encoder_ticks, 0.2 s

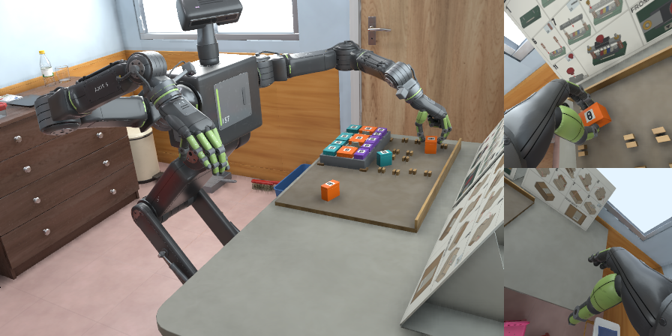R joints 34 106 -7 110 102 -75 18, 377 -441 251, 0 0 -100, 100 0 0, 96, tips 15 -12 123, 21 106 124, 4 106 125, -13 107 122, -28 104 102. L joints 92 54 -94 89 60 -67 60, 598 330 54, 0 0 -100, -95 -30 0, 33, tips 15 -23 124, 24 -71 125, 7 -71 125, -10 -40 66, -21 -39 59. Torso joints 338. Camera 1075 -1122 658, -58 70 -41, 79 60 -10
2436,3257,1963,3300,3212,1196,2250,96,15,-12,123,21,106,124,4,106,125,-13,107,122,-28,104,102,3094,2664,980,3060,2731,1291,2726,33,15,-23,124,24,-71,125,7,-71,125,-10,-40,66,-21,-39,59,338

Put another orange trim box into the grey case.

2436,3257,1963,3301,3212,1196,2250,96,15,-12,123,21,106,124,4,106,125,-13,107,122,-28,104,102,3095,2664,981,3061,2731,1291,2726,16,16,-30,123,23,-65,124,7,-66,124,-10,-40,63,-21,-39,57,338
